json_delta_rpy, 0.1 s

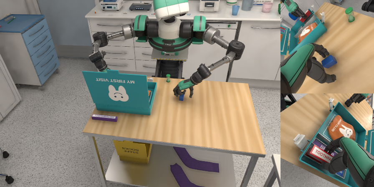R 519 -329 864, 1 -22 -98, 0 98 -22, 26, tips 14 27 124, 23 68 125, 6 68 125, -10 43 56, -22 42 51. L 523 141 833, -1 1 -100, 11 99 1, 66, tips 15 -6 125, 23 -87 125, 6 -87 125, -10 -40 66, -21 -39 60. Base. Camera 1669 159 1739, -76 -20 -62, -20 98 -6

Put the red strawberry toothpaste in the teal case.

{"right": {"position": {"x": 0.3, "y": -0.2, "z": -3.6}, "grip": 0.12}}
